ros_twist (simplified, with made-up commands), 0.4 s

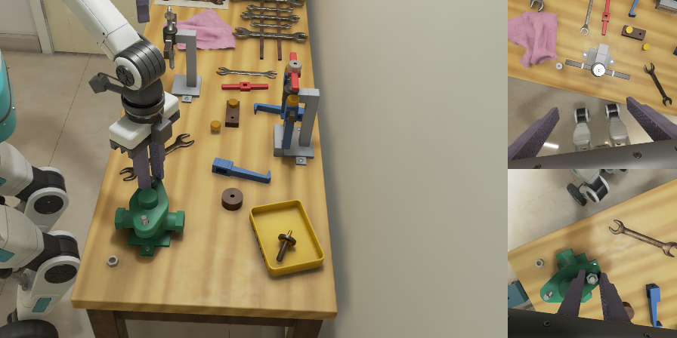R 365 -405 101, 0 0 -100, 80 60 0, 27. L 441 -4 237, 0 0 -100, 0 -100 0, 128. Base. Camera 249 -1085 863, 30 62 -73, 93 -36 7

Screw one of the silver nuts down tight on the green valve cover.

right_twist: {linear: {x: 0.000, y: 0.000, z: 0.000}, angular: {x: 0.01, y: 0.00, z: 1.91}}
right_gripper: {position: 0.027}
left_twist: {linear: {x: 0.000, y: 0.000, z: 0.000}, angular: {x: 0.00, y: 0.00, z: 0.00}}
left_gripper: {position: 0.128}
cmd_vel: {linear: {x: 0.000, y: 0.000}, angular: {z: 0.000}}
